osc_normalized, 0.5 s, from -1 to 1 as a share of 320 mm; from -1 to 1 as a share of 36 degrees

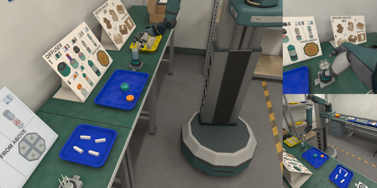R -43 -592 142, 37 -53 -76, -80 -59 2, 35, tips 16 13 124, 16 81 125, 6 43 72. Base. Camera 1120 -445 758, -76 -9 -65, -8 100 -5

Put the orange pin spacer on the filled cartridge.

[-0.017, 0.029, 0.069, 0.257, 0.177, 0.190, 0.32, 0.001, -0.008, 0.000, 0.000, 0.003, 0.000, 0.000, 0.000, 0.000, 0.000, 0.000, 0.000]
